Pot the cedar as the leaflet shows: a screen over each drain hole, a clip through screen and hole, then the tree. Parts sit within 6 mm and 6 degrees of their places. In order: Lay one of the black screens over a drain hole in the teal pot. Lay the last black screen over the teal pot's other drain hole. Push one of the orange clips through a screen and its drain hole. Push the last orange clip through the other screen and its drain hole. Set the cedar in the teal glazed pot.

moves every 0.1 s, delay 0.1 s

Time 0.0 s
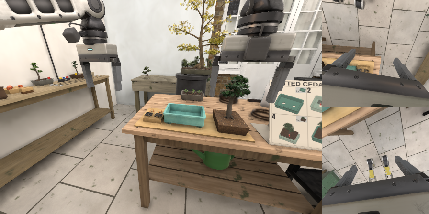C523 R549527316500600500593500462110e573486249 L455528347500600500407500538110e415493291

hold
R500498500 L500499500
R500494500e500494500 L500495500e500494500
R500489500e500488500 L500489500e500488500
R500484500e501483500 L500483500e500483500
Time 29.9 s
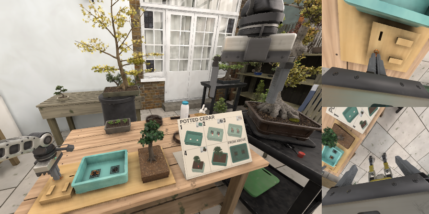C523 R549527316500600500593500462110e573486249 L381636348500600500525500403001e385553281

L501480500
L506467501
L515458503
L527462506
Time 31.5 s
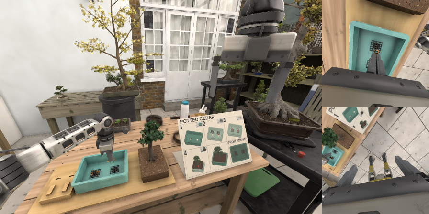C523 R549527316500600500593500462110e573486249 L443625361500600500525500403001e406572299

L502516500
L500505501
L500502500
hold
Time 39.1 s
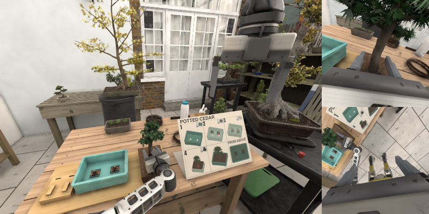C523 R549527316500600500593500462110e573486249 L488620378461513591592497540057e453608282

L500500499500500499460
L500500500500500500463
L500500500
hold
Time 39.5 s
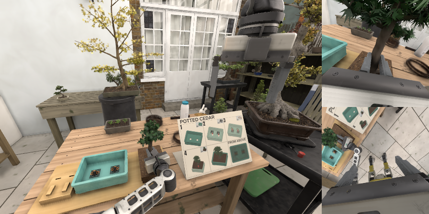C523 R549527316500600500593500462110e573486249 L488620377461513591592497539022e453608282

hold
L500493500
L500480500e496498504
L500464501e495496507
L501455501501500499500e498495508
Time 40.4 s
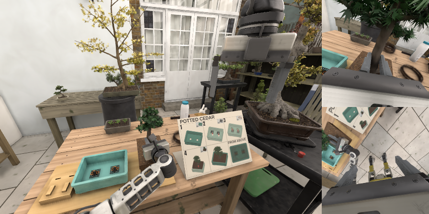C523 R549527316500600500593500462110e573485249 L485599377466515593593496535022e445606285

L483493500501517500500e451496491
L481496499501518501500e448491490
L480496498501518500500e446486489
L479498497501517500500e446481489
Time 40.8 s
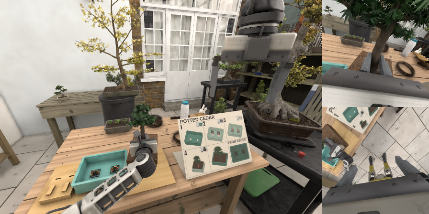C523 R549527316500600500593500462110e573486249 L478597377491515599600497509022e422602280

L479497497501517500500e449475489
L479497497501517500500e451469489
L479498496501517500500
L480498495500518501500
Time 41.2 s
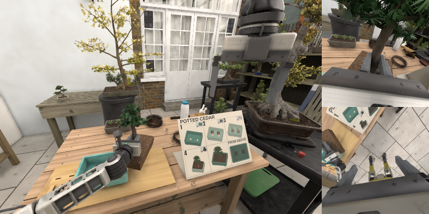C523 R549527316500600500593500462110e573486249 L468597376519514597598496482022e400589276

L480498494501518501500
L480497493501517500500e473468487
L481498491500517500500e480476486
L481498491500517500500e490494481
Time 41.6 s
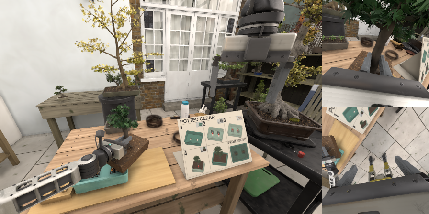C523 R549527316500600500593500462110e573486249 L459597373545514588589496455022e388576269

L481500491500517500500e499510478
L480498491501517500500e504515482
L479500489501517501500e504512489
L480497488502518499500
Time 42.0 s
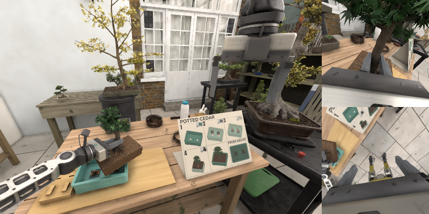C523 R549527316500600500593500462110e573486249 L451598369567515572573496432022e388580262

L480498488501518499500e506509502
L480497489501517499500e506505508
L482497489501516499500
L484496490501515499500
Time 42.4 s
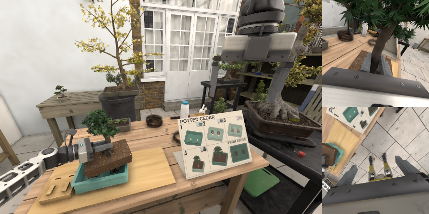C523 R549527316500600500593500462110e573486249 L442599363585515551552496415022e390582264

L488496493501511499500e504502512
L494496497502505499500e505506507
Le504505503
L501496500501501499500
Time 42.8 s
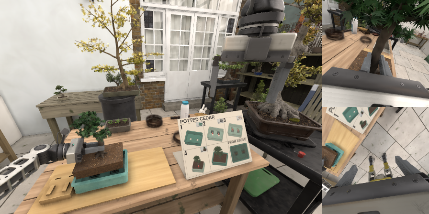C523 R549527316500600500593500462110e573486249 L437599361591515539540497408022e391582267

hold
hold
hold
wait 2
L500497499
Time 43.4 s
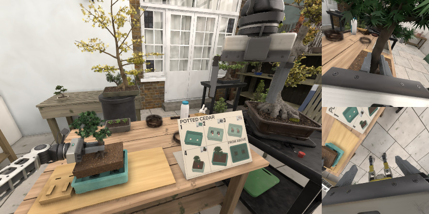C523 R549527316500600500593500462110e573486249 L437599361591514538539497408022e391582268

L500496499
hold
hold
hold
L501506499499502501500
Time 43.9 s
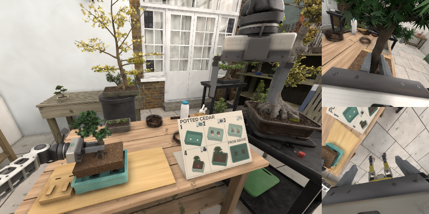C523 R549527316500600500593500462110e573486249 L437598361591514538539497408022e391582268

L502514499499503502500
L501517500499502502500
L500515500
L500509499
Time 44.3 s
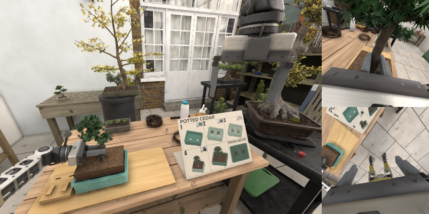C523 R549527316500600500593500462110e573486249 L437606361592517535536496407022e393584270

L500503499
hold
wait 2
L500499500
L500502500
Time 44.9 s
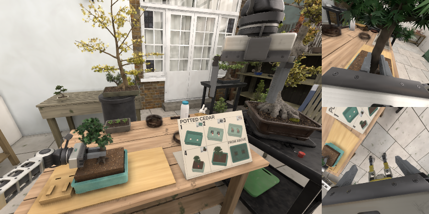C523 R549527316500600500593500462110e573486249 L437607360592517535537496407022e394585270

L500504499
L500503499
L500503500
L500503500500500499500
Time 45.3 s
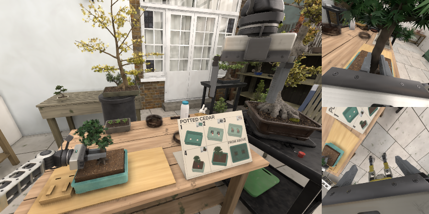C523 R549527316500600500593500462110e573486249 L437610360592517535537496407022e395586271

L500503500
L500503499
L500503499
L500503500
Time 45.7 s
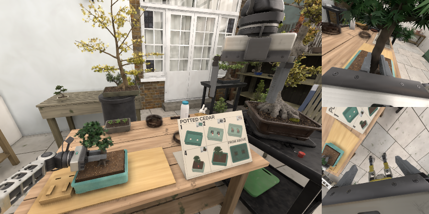C523 R549527316500600500593500462110e573486249 L437612360592516535537496407022e396587271

L500503500
L500504499
L500504499
L500503500
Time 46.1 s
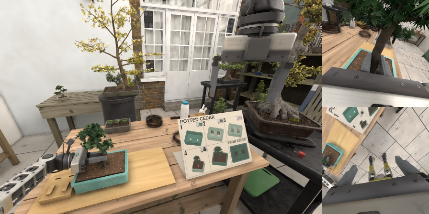C523 R549527316500600500593500462110e573486249 L437615360592516535537496407022e397588272

L500501500
hold
hold
L500498500
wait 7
L500500500500500500535
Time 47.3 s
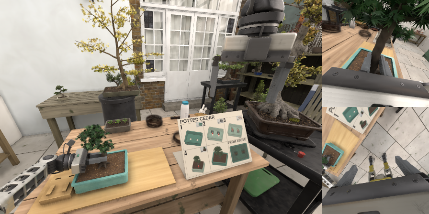C523 R549527316500600500593500462110e573486249 L437615361592516535537496407022e397588272

hold
hold
L500502499
L498501498
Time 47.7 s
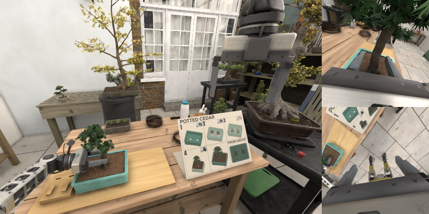C523 R549527316500600500593500462110e573486249 L437615361592516536537496407057e397588272

L488499494
L475498489
L465495481
L461491473
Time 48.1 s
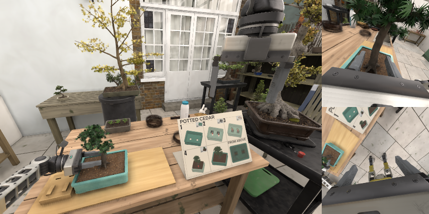C523 R549527316500600500593500462110e573486249 L427614356592516536537496407057e394586269

L465486466
L471484461e488495465
L476485463
L481489470
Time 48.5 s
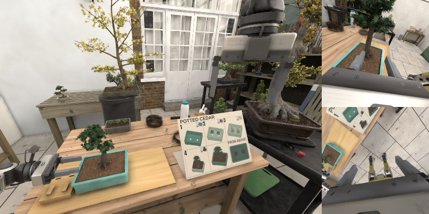C523 R549527316500600500593500462110e573486249 L413607341592517536537496407057e388582255

L489493482
L496497493
L500499498
hold
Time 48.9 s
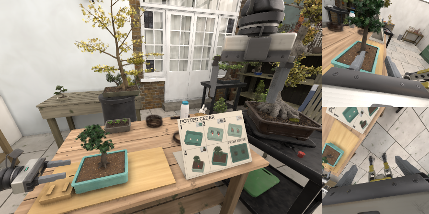C523 R549527316500600500593500462110e573486249 L410606336592517536537496407057e387581251

L500500500
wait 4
L500501501
hold
hold
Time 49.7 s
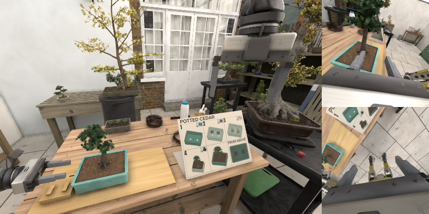C523 R549527316500600500593500462110e573486249 L410606336592516535537496407057e387581251

hold
hold
hold
hold
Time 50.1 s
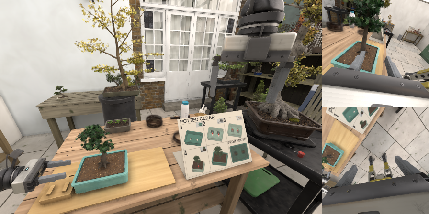C523 R549527316500600500593500462110e573486249 L410606336592516535537496407057e387581251

hold
hold
hold
hold
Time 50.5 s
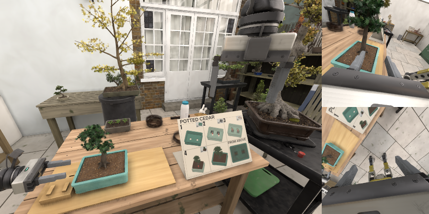C523 R549527316500600500593500462110e573486249 L410606336592516535537496407057e387581251

done
